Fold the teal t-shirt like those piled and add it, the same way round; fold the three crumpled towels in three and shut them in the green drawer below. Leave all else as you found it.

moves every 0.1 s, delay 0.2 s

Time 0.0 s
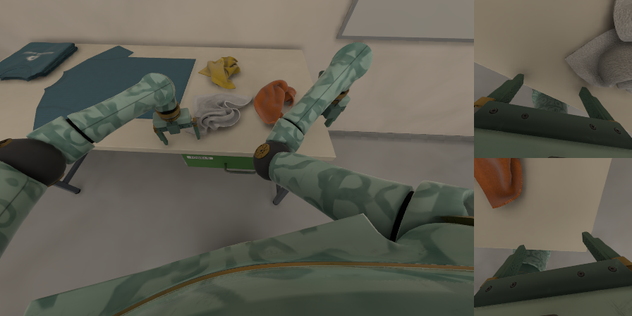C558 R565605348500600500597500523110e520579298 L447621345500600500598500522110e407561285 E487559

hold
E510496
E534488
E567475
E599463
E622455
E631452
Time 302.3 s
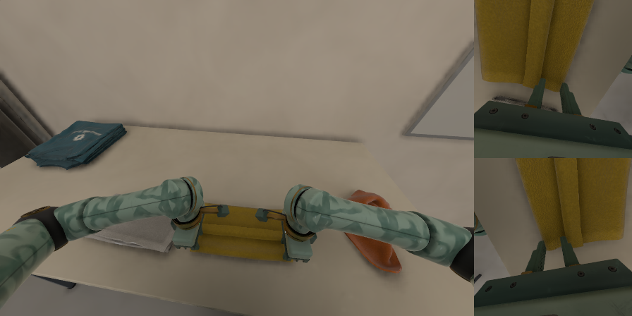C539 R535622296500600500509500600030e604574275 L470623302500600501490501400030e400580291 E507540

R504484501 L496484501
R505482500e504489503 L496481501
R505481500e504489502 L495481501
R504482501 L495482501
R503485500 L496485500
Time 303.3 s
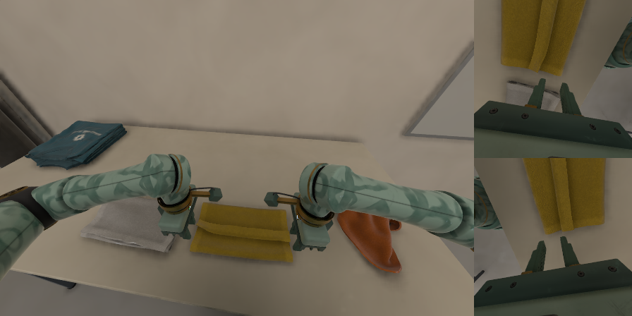C539 R538607297499600500509500600030e607563278 L467608303500600500490500400030e396569295 E507540

L500500500
hold
L500500500
hold
L500500500
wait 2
R498500503501500500530 L502501503500500500530
R496502508 L505503507501500500500
R493506512502500499500 L508505511502500500500
R492508515 L510508513503500499500
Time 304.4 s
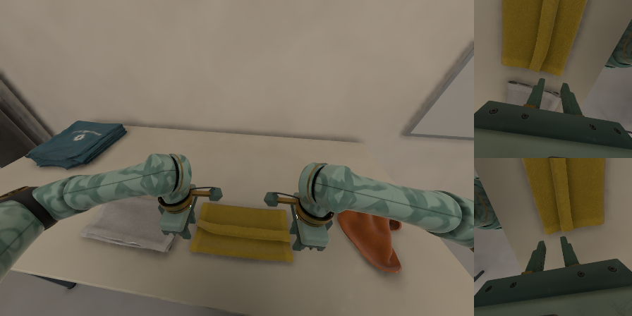C539 R538608297499600501509499600035e607564278 L467609304500600500490500400048e397570296 E507540

R493509515503500500500 L510510513503500499500
R493510513503500500500 L510511512503500500500
R494512510503500500500 L508511510
R495513509503500500500 L506512507502500499500
R496514507 L505514506502500499500
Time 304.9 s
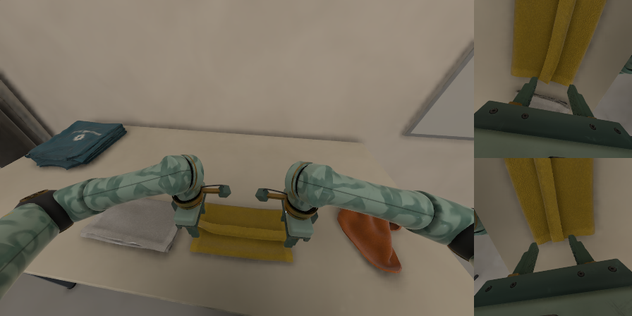C539 R534612305501600504509496599060e602567280 L472613311500600504490504401060e402574297 E507540

R497515505502500500500 L504516505502500500500
R498516503e496516494 L503516503e504517492
R499516501e497516494 L501516501
R500513499e498511495 L500513499
R500508498 L500508498
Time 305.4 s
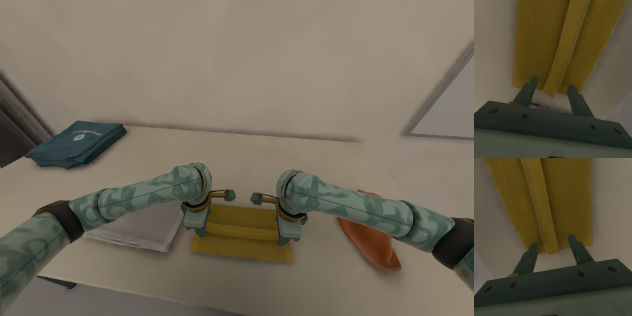C539 R532620308501600508509492599060e599574279 L474621314501600507491507401060e405581294 E507540

hold
R500501499 L500501499501500500500
hold
hold
hold
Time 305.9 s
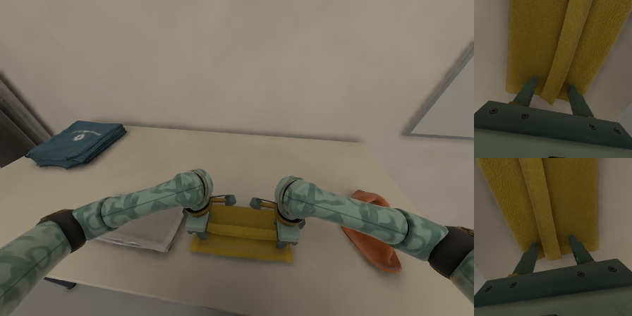C539 R532624308501600508509492599060e599577277 L475625314501600508491508401060e406585292 E507540

hold
L500499499
hold
hold
L499499500
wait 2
R500500498 L500499498
R500500496 L500499496
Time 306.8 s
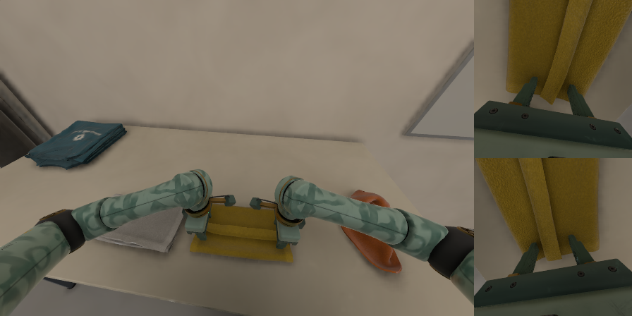C539 R532624308501600508509492599060e599577277 L474625313501600508491508401060e405585291 E507540

R499500493 L500500494
R499499491 L500500492
R499499490 L499500490
R499500489 L499499488
R499500487 L499500487
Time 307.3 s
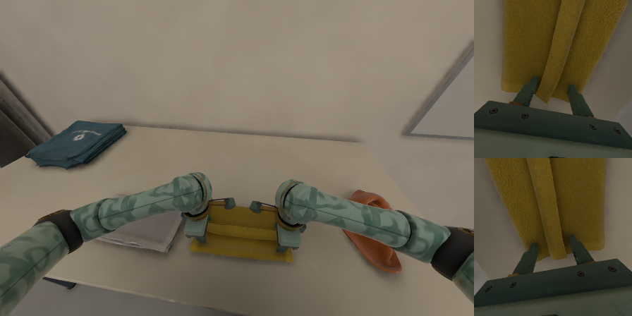C539 R532624305501600508509492599060e599578277 L474625311501600508491508401060e405585291 E507540

R499499486 L499500487
R499499486 L499499486
R499500485 L498499485
R499500485 L498500486
R499499486 L499500486
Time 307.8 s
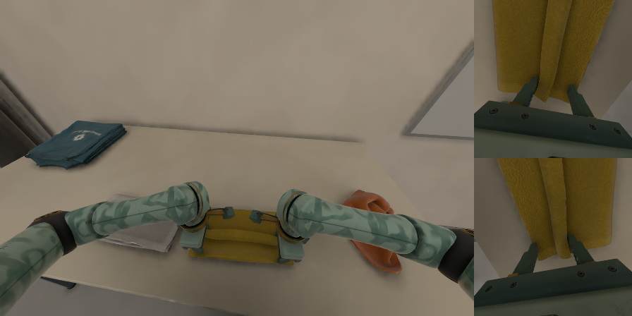C539 R531624298501600508509492599060e600577276 L474625304501600508491508401060e403584290 E507540

R499499486 L499500486
R499499487 L499499487
R499496488e499500500 L499496488499500500500e499500499
R499492489499500500500e499497502 L499492489498500500500
R499489492498500500500e499493505 L499489492
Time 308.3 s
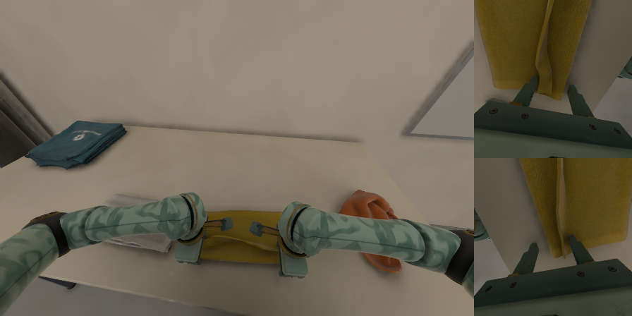C539 R531624291501600508509492599060e601577275 L473625296501600508491508401060e402584289 E507540

R500488495498500500500 L499487495498500500500
R501487498498500500500 L499487498
R501487499498500500500 L499487499498500500500
R502487499498500500500 L498487500498500500500
R503487499497500500500 L497487500498500500500
